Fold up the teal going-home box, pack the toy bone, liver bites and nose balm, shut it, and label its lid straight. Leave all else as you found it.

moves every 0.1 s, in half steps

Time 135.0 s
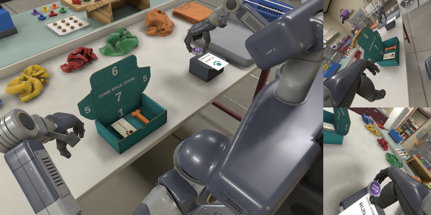C544 R535657501499600499402500520041t515518624i524574626m506574626r490542556l478542551e624644474 L438648368502600509479509403052t515487625i524420625m506420625r490460566l479461560e464640285

R449486385499494501500e482494507
R445490387499494501500e469492512
R441494388497494500500e457486517
R437498393499494501500e445482517
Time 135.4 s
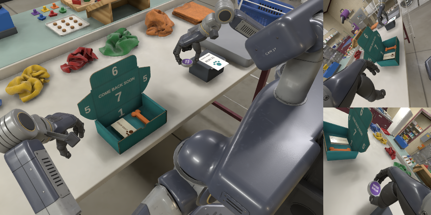C544 R522655476499600498401500516041t515518624i524574626m506574626r490542556l478542551e618642477 L438648368502600509479509403052t515487625i524420625m506420625r490460566l479461560e464640285

R434500395500494500500e431480517
R430504397500494500500e418478516
R427508400499494501500e414478512
R426510401499496501500e404480505
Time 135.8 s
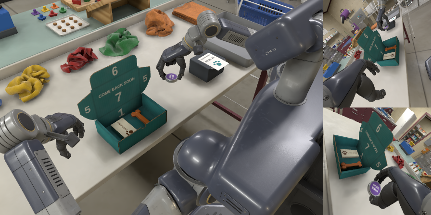C544 R506657453499600498401500511041t515518624i524574626m506574626r490542556l478542551e601637480 L438648368502600509479509403052t515487625i524420625m506420625r490460566l479461560e464640285

R424512403500496500500e397480498
R421516406501494501500e391480487
R419520408501494501500e389484477
R417524413500496500500e392492469
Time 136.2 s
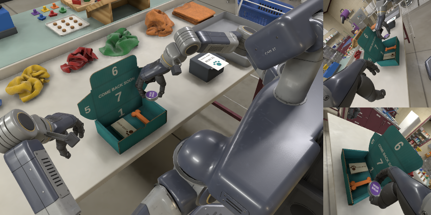C544 R487661432500600499400500507041t515518624i524574626m506574626r490542556l478542551e577632478 L438648368502600509479509403052t515487625i524420625m506420625r490460566l479461560e464639285

R417528416500496500500e394496460
R419538420501496501500e406506454 Le499500501
R422552428501496501500e417520451
R444560449501496501500e443524462
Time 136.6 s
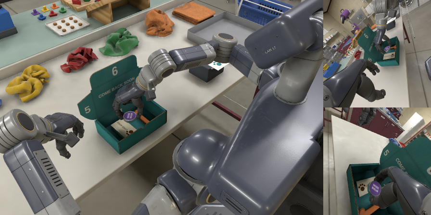C544 R469671414501600500400501504041t515518624i524574626m506574626r490542556l478542551e555633467 L438648368502600509479509403052t515487625i524420625m506420625r490460566l479461560e464639285

R475560479
R497548500t500514498m500493498r500501499
R504532504
R504518501
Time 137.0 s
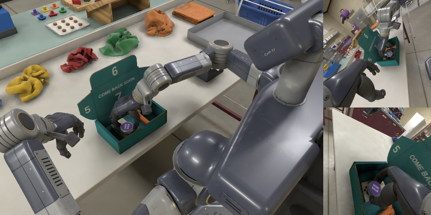C544 R468681413500600500400500504041t515518624i524574626m506574625r490543556l478542551e552638465 L438648368502600509479509403052t515487625i524420625m506420625r490460566l479461560e464640285

hold
hold
hold
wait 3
R504500501
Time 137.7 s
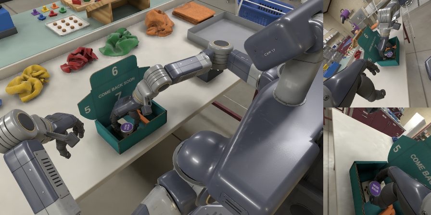C544 R468681413500600500400500504041t515518624i524574626m506573625r490543556l478542551e552639465 L438648368502600509479509403052t515487625i524420625m506420625r490460566l479461560e464640285

hold
R504498501
hold
hold
Rt501510498i500495499m500495498
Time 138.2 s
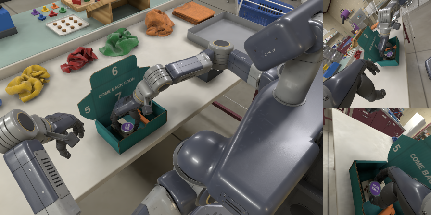C544 R468681414500600500400500504041t515518624i524574626m506573625r490543556l478542551e553639466 L438648368502600509479509403052t515487625i524420625m506420625r490460566l479461560e464640285

Rt500504500i500498500m500498500
Rt500499500i500501500m500501500
Rt500498500i500502500m500502500
Rt500497500i500504500m500504500
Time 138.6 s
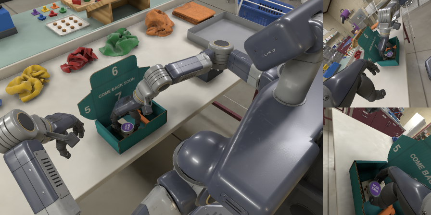C544 R468681414500600500400500504044t515516625i524575626m506575626r490543556l478542551e553639466 L438648368502600509479509403052t515487625i524420625m506420625r490460566l479461560e464640285

Rt500496500i500505500m500504500
Rt500494500i500507500m500507500r500498504l501498502
Rt500496500l500499503
Rt500498500r500498507l501498506
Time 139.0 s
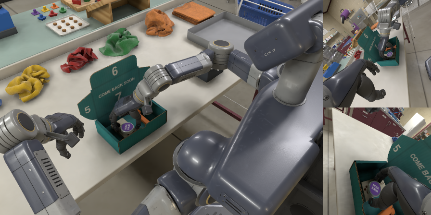C544 R468681414500600500400500504056t515511625i524582626m507581625r490541558l478540553e553639466 L438648368502600509479509403052t515487625i524420625m506420625r490460566l479461560e464640285

Rr500500504l500499505
R501496501r500500503l500499502
R503478500r500500502l500500502
R503454500r500500502
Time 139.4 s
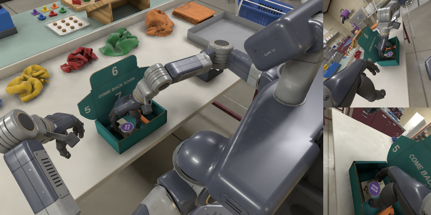C544 R468679414500600500400500504058t515510625i524583626m507583625r490541563l478539557e553638466 L438648368502600509479509403052t515487625i524420625m506420625r490460566l479461560e464640285

R501428499r500500502e493458499
R509412505t501501500m500499500r500499502l501500502e499454501
R540430536499496501500m499500500e537476527
R574462568499492504500m500499500e585498556
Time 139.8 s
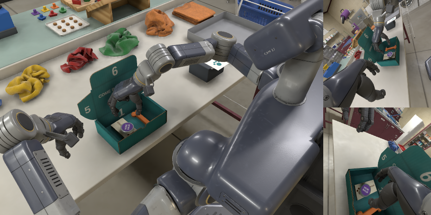C544 R471663417500600500400500503057t515511625i524583626m506582625r490540565l479539559e556630468 L437648368502600509479509403052t515487625i524420625m506420625r490460566l479461560e464639285

R590478583499492504500t500505500i499497500m500497500l500500499e605514556
R591476584500492503500t499500500i499500500m500499500l500499500e609516546
R590476583500492503500t500504500i500498500m500498500l500500499e613520536
R588476581500492503500t500499500m500501500l500500501e614526526
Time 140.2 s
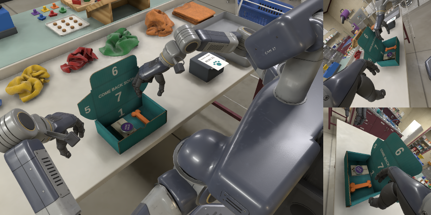C544 R491658436496600500400496496054t515513625i523582626m506581625r490540566l479539559e580634479 L438648368502600509479509403052t515487625i524420625m506420625r490460566l479461560e464639285

R590476583500492503500i500499500e609524513
R590476583499492501500t500499500m500501500e606528505
R590478583499490501500e596530495
R587476583500490503500t500501500m500499500e590528489
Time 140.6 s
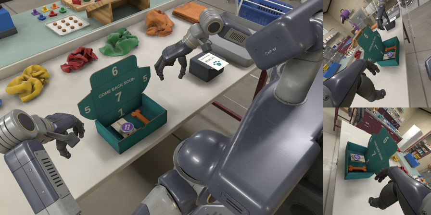C544 R510652454494600499401493490054t515513625i523581626m506581625r490540566l479539560e604640480 L438648368502600509479509403052t515487625i524420625m506420625r490460566l479461560e464640285

R587476583500492503500e579524484
R582478576500494503500e563520483
R551486546e535510489
R516496515500498500500e508500497
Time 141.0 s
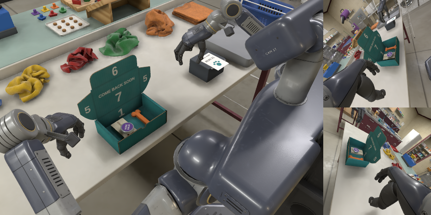C544 R526648469491600499402490485052t515513625i523581626m506580626r490540566l479539560e618645476 L438648368502600509479509403052t515487625i524420625m506420625r490460566l479461560e464640285

Re496496502
hold
B499501500
B495507499
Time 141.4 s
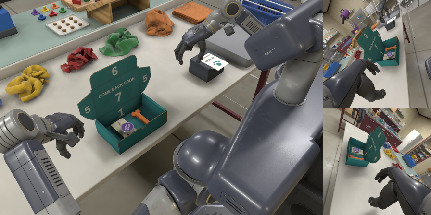C544 R525648469491600499402491485052t515513625i523581626m506580626r490540566l479539560e618644476 L438648368502600509479509403052t515487625i524420625m506420625r490460566l479461560e464640285

B488519498
R501496493 B480532498
L497500486501498499500 B474542497
R497496489501500499500 L497500489 B472545497
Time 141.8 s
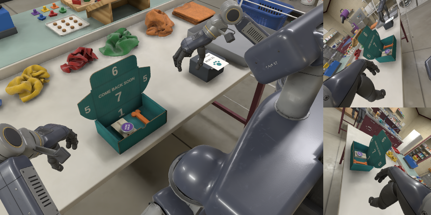C544 R523648455491600499401491485052t515513625i523581626m506580626r490540566l479539560e615644462 L434648355502600508478509403052t515487625i524420625m506420625r490460566l479461560e460640270

B473543497
R503502506 B478536497
B485526497
B493512499
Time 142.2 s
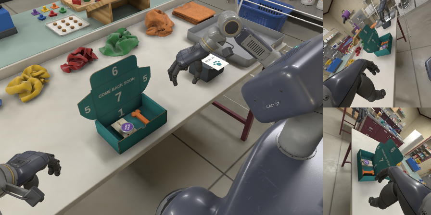C544 R519648436492600499401492486052t515513625i523581626m506580626r490540566l479539560e611644443 L429648336502600509478509403052t515487625i524420625m506420625r490460566l479461560e454639253

hold
hold
hold
hold
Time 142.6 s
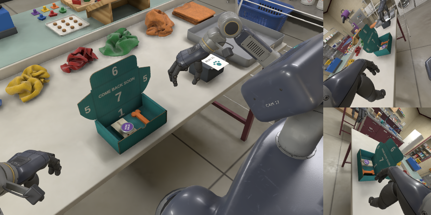C544 R519648437491600498401491487052t515513625i523581626m506580626r490540566l479539560e611644442 L429648338502600508478508403052t515487625i524420625m506420625r490460566l479461560e454639253

hold
hold
hold
hold
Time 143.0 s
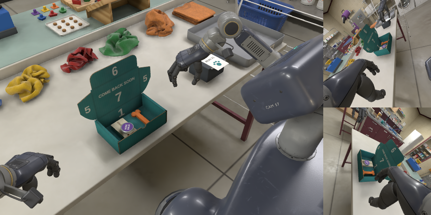C544 R519648436492600499401491486052t515513625i523581626m506580626r490540566l479539560e611644442 L429648336502600509478509403052t515487625i524420625m506420625r490460566l479461560e454640253

R489500515485518508500t500501500m500499500 L517480540503488497500t500498500i500501500m500501500
R476500529468538517500t500506499i500497499m500497499r500500499l500500499 L533460579505474494500t500494499i500503500m500503499r500500499l500500499
R473502535463544520500t500503500i500497500m500496500r500500501 L536454596507470493500t500498500i500501500m500501500r499500500l501500500e474456531
R473502535464544521500t500503500i500498500m500498500r500501500 L535456598507470493500t500494499i500504499m500504499r500500499l500500499e473448538
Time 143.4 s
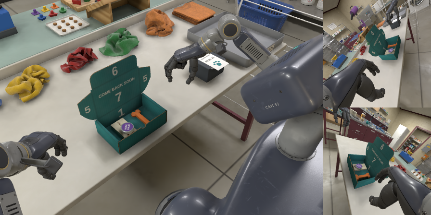C544 R514648441480596483402482512046t515517624i523579625m506578625r490540565l478539559e611650441 L434641351505599512493512401046t515483624i524421625m506422625r490460566l479461559e450634257

R473500532465546520500t500507500i500496500m500496500r500501499l501500499 L533458596507470493500t500499500i500501500m500501500r500500501l500500501e473448543
R474500528467542518500t500501500i500499500m500499500r500501500l501500500 L530460588507472493500t500494500i500503500m500503500r500500499l500500499
R485500516479524511500t500506499i500496499m500496499r500500499 L519476553507482495500t500499500i500500501m500501500r500500501l501500500e482484538
R497500503494508503500t500498500i500498500m500499500r500499501l500500501 L506492517504494498500t500494500i500503500m500503500r500500498l500500499e487520523
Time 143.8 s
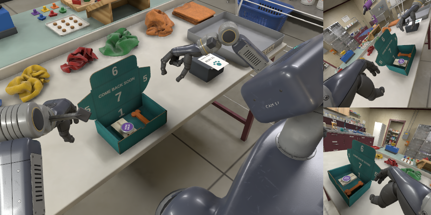C544 R508648447462587469413477543040t515520624i523576625m506575625r490541565l479539559e612656438 L440634369506598517513516402040t515479624i524424625m506424625r490460566l479461559e445625267

R499498499499504501500t500501500i500497500m500498500 L503496503501498499500t500502500i500502500m500501500r500500501l500500501e487532523
R489500509488518508500t500501500i500499500 L510484534503488497500e483500539
R478502523472534515500t500501500i500498500m500498500 L520470578505476494500t499502500i500502500m500501500r500500501
R476504532464542518500t500502500m500499500e500526489 L527464601505472494500t500496500l500500499e478458583
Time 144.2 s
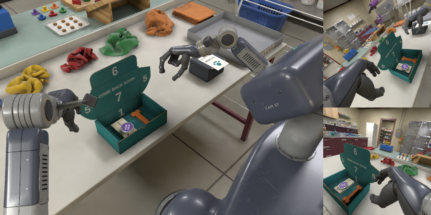C544 R504648449452581466421477557037t515522624i523573625m506573625r490540566l479539560e612659437 L442630378508598520523518404040t515480624i524426625m506425625r490460566l479461560e441624275

R473504532463544520500t500506499i500497500m500497499r500501498l500500498e497526489 L528466602505470494500t500498500i500502500m500502500l501500500e474482607
R471504528465546520500t500499500i500499500m500499500r500501500l501500500e491528489 L527468601507470493500t500498500m500501500e483488612
R471504525465546520500t500503500i500498500m500498500r500500499l500500499e486528492 L524470601508470491500t500494499i500504499m500504499r500500498l500500499e493484613
R471502525463544520500t500500501m500499501r500500501l500500501 L528474602508470494500t500501500i500501500m500499500r499500500l499500500e504476607
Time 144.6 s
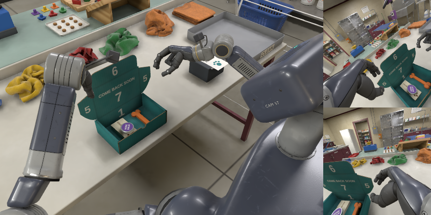C544 R497649456429562467449488585033t515524624i523571625m506571625r490540565l479539559e610665435 L448623402508596526545520413034t515477624i524428625m506427625r490460566l479461560e438620300

R474502525464542518500t500501500i500499500m500500501 L534482602508470494500t500496500i500502500m500501500r500500499l500500499e515462598
R484500515478528512500t500506499i500496500m500497500r500500499l500500499 L542488599507470493500t500500501m500501501r500500501l500500501e525458594
Rt500501500i501500500m500499500r500500501l500500501 L549496589507470493500t500499500i500501500m500501500l501500500e530466591
R501498499t500505499i500498500m500497499r500500499l500500499 L533524555506480497500t500494499i500503500m500504500r500500499l501500499e518494557
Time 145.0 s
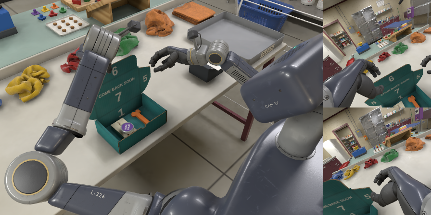C544 R492648460418550472468500595026t515528624i523568625m506569625r490540565l479539559e607669434 L457621424507594532565520426030t515475624i524430625m506429625r490460566l478461559e443611321

R503498497500500500500t500499501i500499500m500498500r500500501l500500501 L512552519t500496500i500504500m500504500r500500501l501500500e498522511
Rt500503500i500497500m500498500r499500500 L497544500i500504500r500500501
R498498496t500507498i500495499m500496499r500500498l501500498 Lt500498500i500504500m500504500r500500501l500500501
Rt500498500i501500500m501500500r500500501l501500500 Lt500497500i500504500m500504500
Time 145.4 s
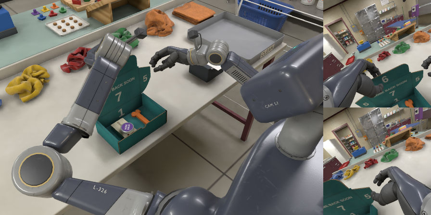C544 R493648460418550472468500595021t515530624i524566625m506567625r490540565l479539559e607669434 L457628427506594534567521429022t515471624i524434625m506433625r490460566l479461559e443614323

Ri500501500m500501500r500500501 Lt500497500i500504500m500504500
Lt500497500i500504500m500504500
Rl500500501 Lt500497500i500504500m500504500
Lt499497500i500505500m500504500
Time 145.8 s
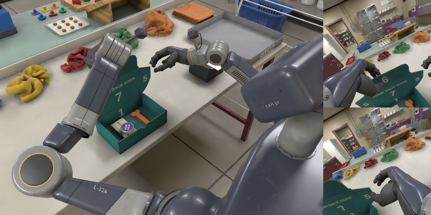C544 R493648460418550472468500595026t515527624i524567625m506568625r490540566l479539559e607669434 L458628427506594534567521429014t516467624i524439625m506438625r490460566l479461560e443614323

Lt499497500i500505500m500504500
Lt500497500i500505500m500504500
Lt500496500i500505500m500504500
Lt500496500i500506500m500505500
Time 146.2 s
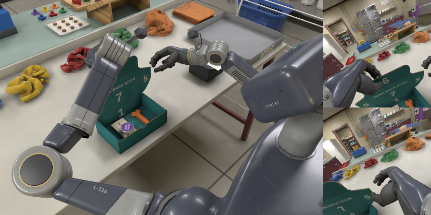C544 R493648460418550472468500595026t515526624i524567625m506568625r490540566l479539560e607669434 L458628427506594534567521429005t515463624i524444626m506443625r490460566l479461560e443614323

Lt500496500i500505500m500505500
Lt500499500i500501499m500505500
Lt500497499i499504499m500500499
Lt501491497i498506498m500502498r500499498l500500498
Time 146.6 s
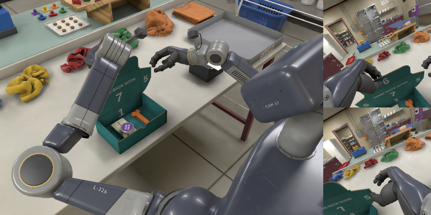C544 R493648460418550472468500595026t515526624i524567625m506568625r490540566l479539560e607669434 L458628427506594534567521429001t515462625i524446626m506447625r490460566l479461560e443614323

Lt501486495i498508497m500504497r500500497
Lt501486495i498508497r500500497l501500497
Lt501486495i498509497m500505498r500500497l501499497
Lr500500497
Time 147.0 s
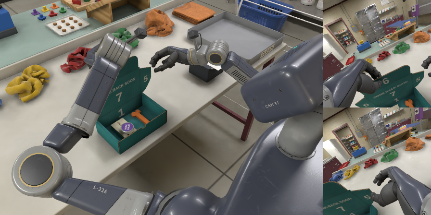C544 R493648460418550472468500595026t515526624i524567625m506568625r490540566l479539560e607669434 L458628427506594533567521429000t515461624i524447626m507447624r490460563l479461557e443614323

Lm499505498r500500497l501500498
Li497509496r500500497l500500498
hold
Lr500499497l500500498
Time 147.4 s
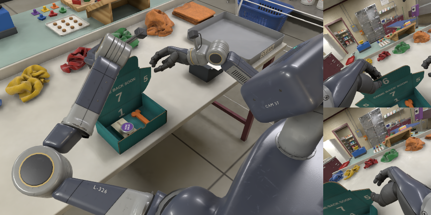C544 R493648460418550472468500595026t515526624i524567625m506568625r490540566l479539560e607669434 L458628427506594534567521429000t515461624i524447626m506448625r490460560l479460554e443614323

L501500496
L508502488510500510500t502486495m500504498r500499498l500499498
L515504481523500522500
L520510475534500531500r499499498
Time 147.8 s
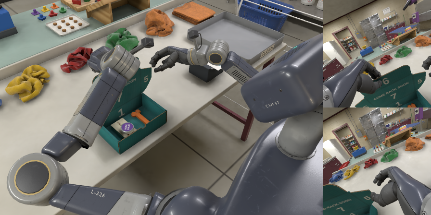C544 R493648460418550472468500595026t515526624i524567625m506568625r490540566l479539560e607669434 L459629425495589545564537432000t515460624i524447626m506447625r490459557l478459552e441616319

L523516472540500537500
L522524474543500539500t501487495r499499499l500499499e487530467
L519530477543500539500e491538478
L516536482541500541500t500490497i497513496m499507497r500499499e491562492
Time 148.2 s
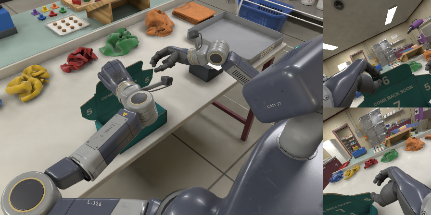C544 R493648460418550472468500595026t515526624i524567625m506568625r490540566l479539560e607669434 L463631421471565571546574451000t517457623i525444627m506445625r490458556l478458551e439622312

L512542487540500539500t499491497i497512496e493576499
Re499500501 L510546490541500538500t499495499i498509498m500505498e499570501
L505548494541500538500t500500499i499502499m500501499r500500501e505564510
L503548497538500538500t500502500i500499499m500500499e506560511
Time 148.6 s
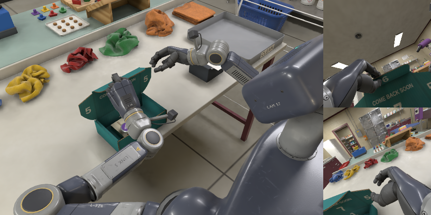C544 R493649460418550472468500595026t515526624i524567625m506568625r490540566l479539560e606669434 L465637419457528586521596479000t516458623i525443627m506443626r490458556l478458551e438637313

L501548499532500533500t500503500i499498499m500499499e509554514
L501544499526500524500t500499500i501497500m500502499e511542518
L499538501521502519500t500501500i501496500m500501499
L496530504515502516500t500505500i500494498m500497499r500501500l500500501
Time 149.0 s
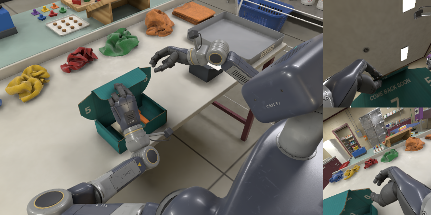C544 R493648460418550472468500595026t515526624i524567625m506568625r490540566l479539560e607669434 L465644419455503589503600498003t516459623i525442628m506441626r490458557l478458551e440646316

L497522506t499508501i499496497m500497499r500502504l500501501
L499514504i499496495m500498499r500501504l501502505
L499506501500500500500i499495496m500501499r500501504l500501503
L500504500t499502501r500499504l501501506
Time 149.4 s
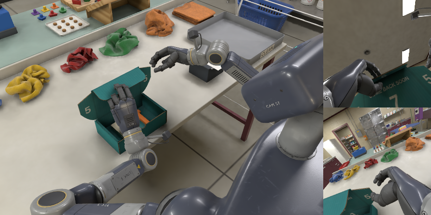C544 R493648460418550472468500595026t515526624i524567625m506568625r490540566l479539560e607669434 L464646420455500589500600501017t515467624i524434623m507434626r490459561l478460555e441648317

Li499498499m500504498r500500504
Lt500501500i500503502m500506498l501501504
Li500506502m500507498r500500502
Li500505502m499508498r500500502
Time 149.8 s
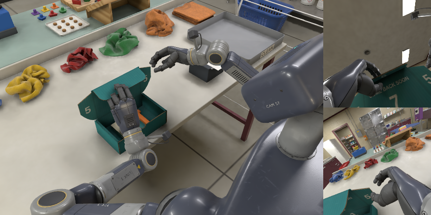C544 R493648460418550472468500595026t515526624i524567625m506568625r490540566l479539560e607669434 L465646420455499589500600501017t515468624i524436625m507435626r490459565l479461559e441648317

R500500497 Lm499508498
R497500497 Li500503500m499508498r500501501
Li500503500
Lm500507498
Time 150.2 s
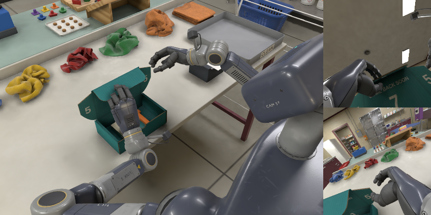C544 R492649460418550472468500595026t515526624i524567625m506568625r490540566l479539560e606669434 L465646420455500589500600501015t515468624i524438626m506437626r490460566l479461559e441648317

R501500499 Lm500507498
hold
L500498500494498497500t500502500i500499500m500504498
L503486497485498489500i500498499
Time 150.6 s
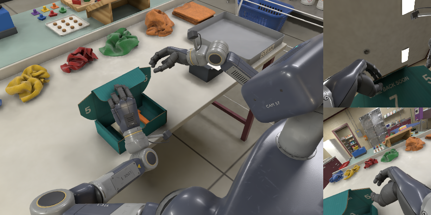C544 R492649460418550472468500595026t515526624i524567625m506568625r490540566l479539560e606669434 L465645420454503589502600498015t515469624i524439626m506439625r490460566l479461559e441647317

L504474493477500478500t500504500i500495499m500501498
L504466493468500467500i500496500m500500498e489460482
L501466496463500466500t500503500i500496500m500498499
L501470499466500469500t500502500m500498499
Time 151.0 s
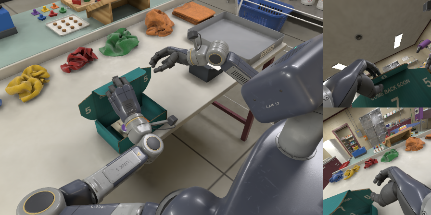C544 R492649460418550472468500595026t515526624i524567625m506568625r490540566l479539560e606669434 L465640419459535584525593474022t515472624i524434625m506436624r490460566l479461559e439640313

L499476501469500471500t500502500i500498500m500497500e496454496
L497478503471500473500t500502500m500497500e496448499
Re497500500 L507474493475500477500m500497501e500450497
L526466472487500488500m500498501e500460497
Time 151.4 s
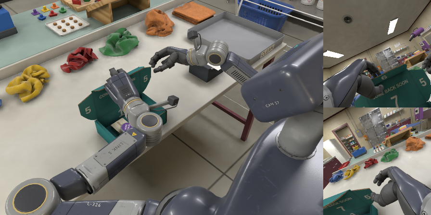C544 R492649460418550472468500595026t515526624i524567625m506568625r490540566l479539560e606669434 L467635418467557575541580456026t515474624i524433625m506433624r490460566l479461559e438629312

L517466455497500486500m500499501
L467476453503498467500
Re500500500 L420490456505498450500e494534394
L405504461505500442500e503538388
